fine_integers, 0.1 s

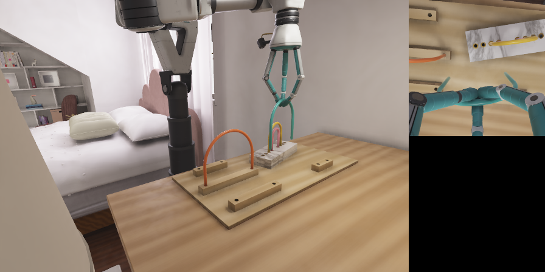R 582 -37 1042, 0 0 -100, 56 83 0, 0, tips 0 -5 200, 6 3 200, -4 3 200. Camera 907 -624 1135, -73 63 -28, 66 75 -4
58206,-3705,104225,9162,30045,-21,0,0,-459,19971,566,341,19982,-427,344,20004

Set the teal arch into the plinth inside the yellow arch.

55711,1071,103601,8516,30244,-16,0,0,148,19733,-88,-49,19728,303,-153,19668
